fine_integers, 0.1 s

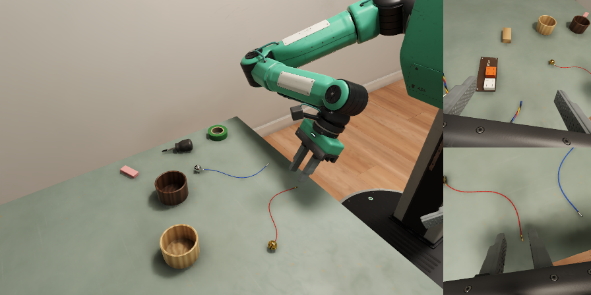R 533 -115 60, 44 -11 -89, -24 -97 0, 31. L 607 231 202, 63 -51 -59, -63 -77 -1, 110. Camera 995 279 618, -41 -66 -63, -83 56 -5
53345,-11533,6014,29755,-3686,7174,3118,60682,23067,20248,24149,-8719,12292,11000

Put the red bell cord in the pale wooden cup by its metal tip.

53337,-11681,5334,29757,-3686,7178,2318,60697,23078,20238,24149,-8726,12305,11000
